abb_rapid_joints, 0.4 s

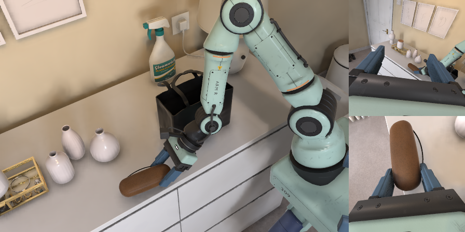R joints 55 14 21 143 163 33 -21, 310 -353 815, 70 -9 -71, -13 -99 0, 58. L joints -58 -48 -19 135 12 18 134, 226 78 1245, 58 -81 -7, -81 -58 0, 94. Torso joints 291. Camera 529 162 1646, -33 -60 -73, -85 53 -5
T_ROB_R: MoveAbsJ [54.8,14.3,20.7,143.0,163.2,33.3,-20.6], vmax, fine, tool0;
T_ROB_R: g_MoveTo 57.7;
T_ROB_L: MoveAbsJ [-57.7,-47.5,-19.4,134.9,12.1,18.4,134.1], vmax, fine, tool0;
T_ROB_L: g_MoveTo 94.0;
Set_torso [291.3];

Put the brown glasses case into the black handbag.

T_ROB_R: MoveAbsJ [55.8,6.6,22.6,143.5,159.3,27.6,-13.4], vmax, fine, tool0;
T_ROB_R: g_MoveTo 48.2;
